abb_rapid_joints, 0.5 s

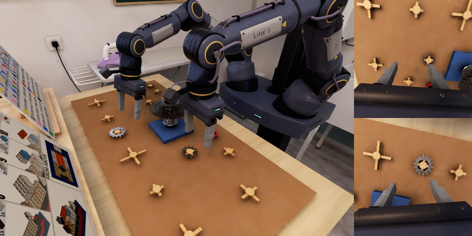R joints -6 60 11 46 -31 69 2, 689 -123 110, 19 5 -98, 28 -96 1, 75. L joints -18 49 -16 58 -8 77 10, 605 154 152, 0 0 -100, 0 -100 0, 67. Torso joints 508. Base. Camera 879 460 482, -46 -68 -56, -83 56 0
T_ROB_R: MoveAbsJ [-5.9,59.7,11.3,45.8,-30.5,69.4,2.1], vmax, fine, tool0;
T_ROB_R: g_MoveTo 74.8;
T_ROB_L: MoveAbsJ [-18.2,48.8,-15.9,57.7,-8.4,77.4,9.5], vmax, fine, tool0;
T_ROB_L: g_MoveTo 67.0;
Set_torso [508.1];
Set_base [0.0,0.0,0.0];

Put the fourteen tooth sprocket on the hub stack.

T_ROB_R: MoveAbsJ [-1.8,67.9,11.9,38.4,-31.1,61.7,-5.7], vmax, fine, tool0;
